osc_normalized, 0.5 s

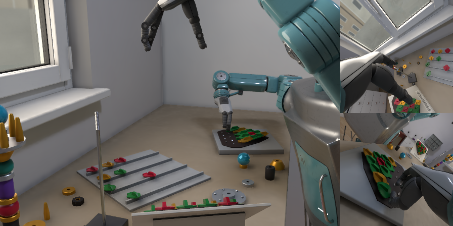R 313 -469 33, -4 11 -99, 15 98 10, 11, tips 17 28 110, 18 64 108, 6 44 74. L 561 87 415, 0 0 -100, -100 0 0, 96, tips 15 12 123, 21 -106 124, 4 -106 125. Base. Camera 618 845 464, -6 -96 -26, -100 6 -1

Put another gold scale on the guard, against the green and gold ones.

[0.472, 0.265, 0.263, -0.014, 0.001, -0.185, 0.80, 0.005, 0.030, -0.031, 0.000, 0.000, 0.000, 0.000, 0.000, 0.000, 0.000, 0.000, 0.000, 0.000, 0.000, 0.000, -1.00, 0.000, 0.000, 0.000, 0.000, 0.000, 0.000, 0.000, 0.000, 0.000, 0.000, 0.000, 0.000]
